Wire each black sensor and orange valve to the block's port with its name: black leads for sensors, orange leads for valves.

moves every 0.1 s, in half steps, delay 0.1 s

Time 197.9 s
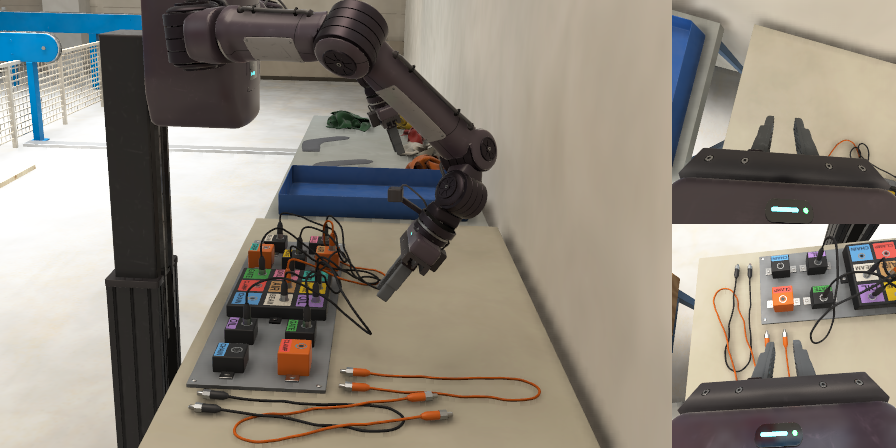C518 R522627558444583503506500600026e505520545 L544604740537593504511500401028e454524771

R498590498
R498598498
R498590498e504582540
R498568498e500574534
R496536498e499544522
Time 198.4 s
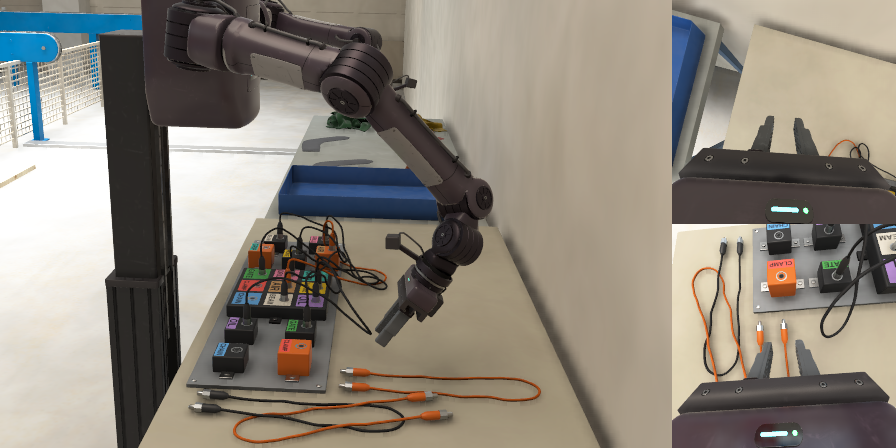C518 R522651558444583503505500600033e507540554 L544604740537593504511500401028e454524771

hold
hold
hold
hold
R498500498
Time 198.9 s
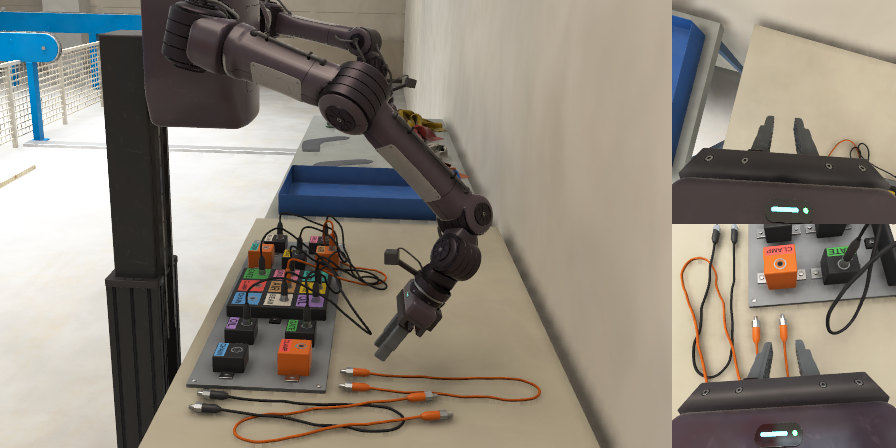C518 R522654558444583503505500600033e507542555 L544604740537593504511500401028e454524771

R484506499
R462514500498502500500
R452524501
R458534499
R472538500
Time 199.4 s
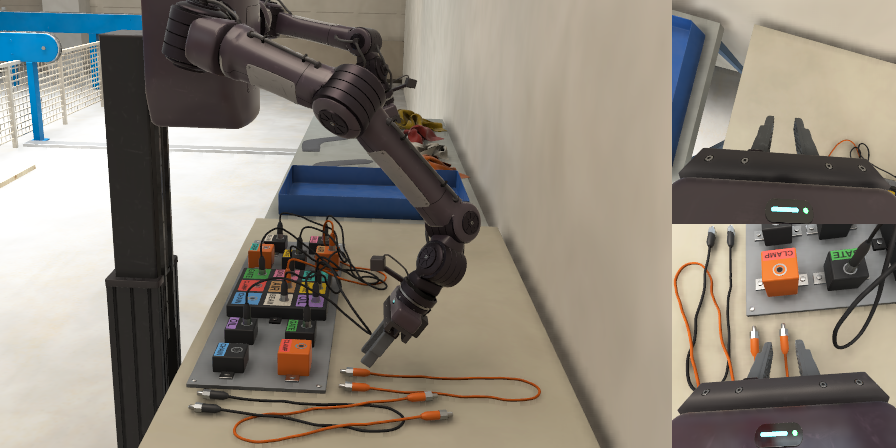C518 R514659558444583503506501600033e504544550 L544604740537593504511500401028e454524771

R488532501e493536514
R494520500
R496508498
hold
hold
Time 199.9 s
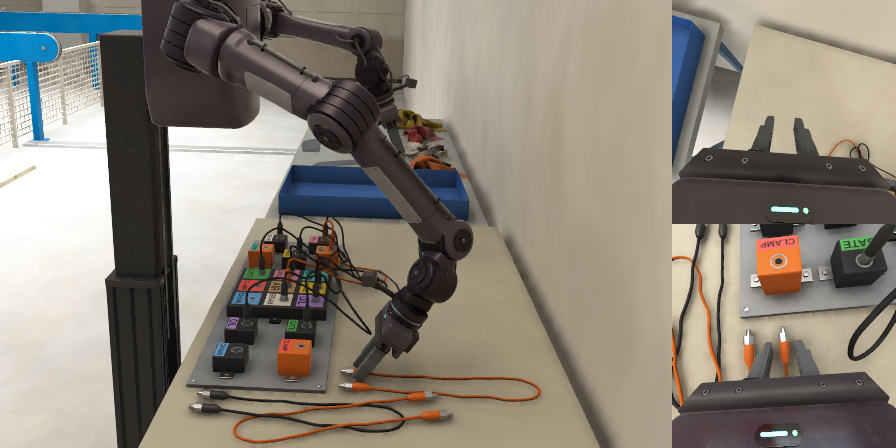C518 R513664558444583503506501600033e503549551 L544604740537593504511500401028e454524771

R498498498502500500468
hold
R498500500
hold
hold
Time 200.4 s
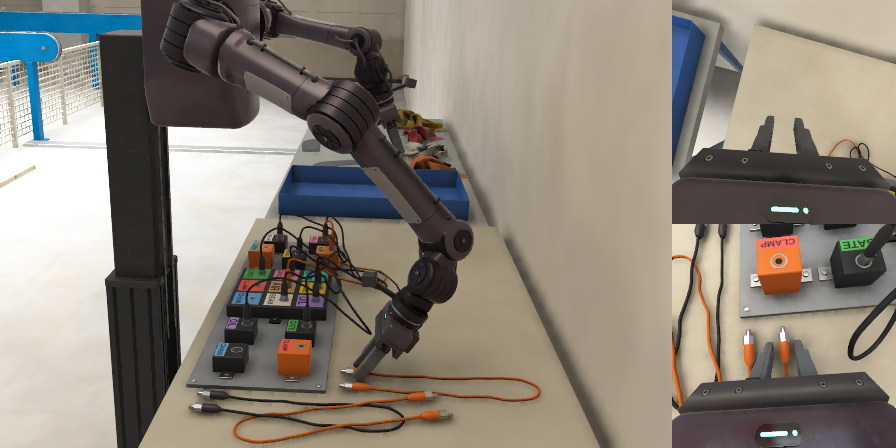C518 R513664558444583503506500600014e503549552 L544604740537593504511500401028e454524771

hold
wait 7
R498498496
hold
hold
hold
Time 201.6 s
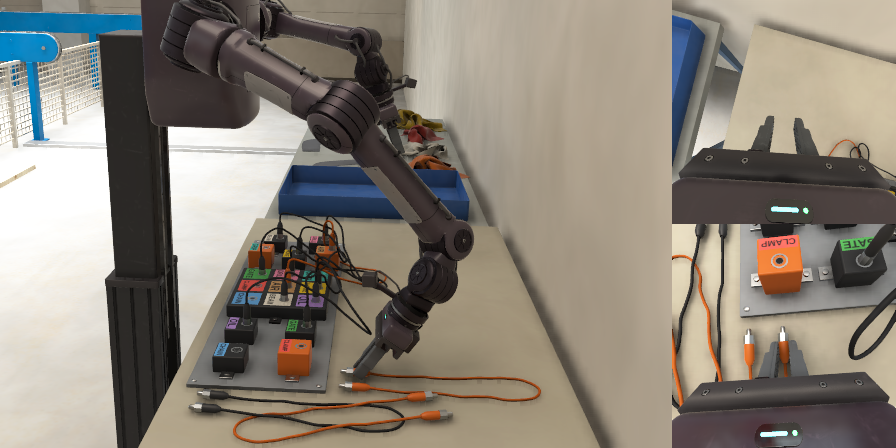C518 R513664558444583503506500600014e503549552 L544604740537593504511500401028e454524771

R496470500
R496436504
R493410518
R488398537504496502500
R486400561520484501500e494442470
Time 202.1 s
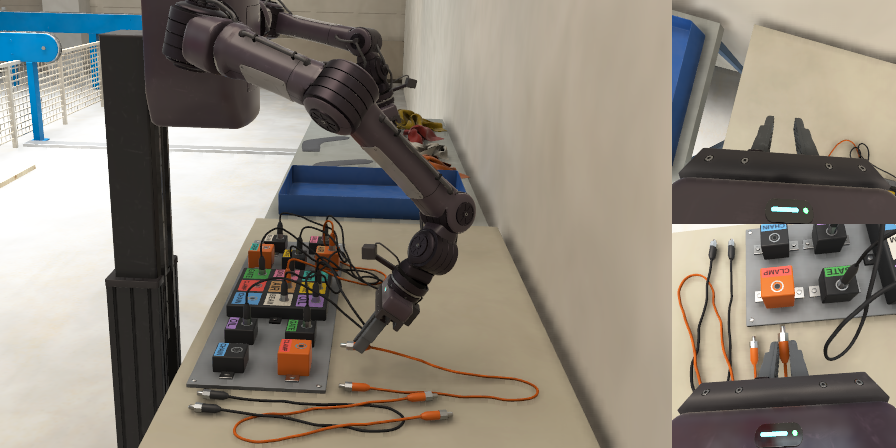C518 R512647562445583503505499600014e501536541 L544604740537593504511500401028e454524771

R481410581536470502500e497448484
R480428589546460499500
R482444589552454497500
R483460585558452494500
R481470581558452492500
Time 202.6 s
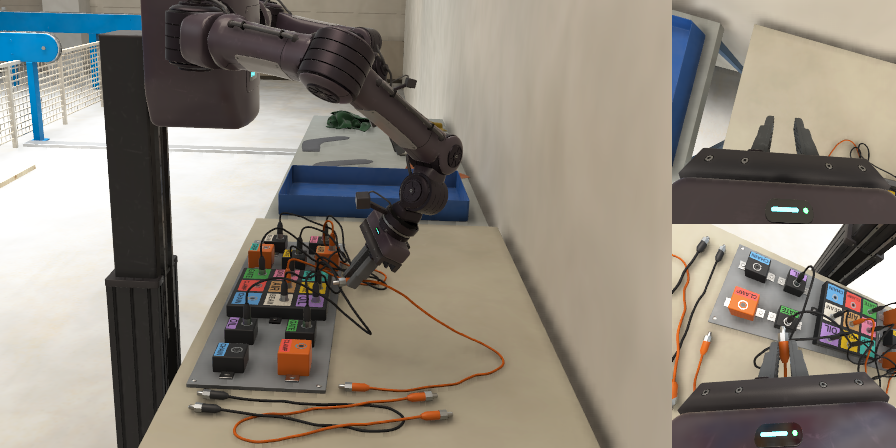C518 R508628586443580518468458585014e500527538 L544604740537593504511500401028e454524771

R483476579558454490500
R483482579557456488500e509500511
R483486577559456484500
R483490575559458482500
R483494575557460478500
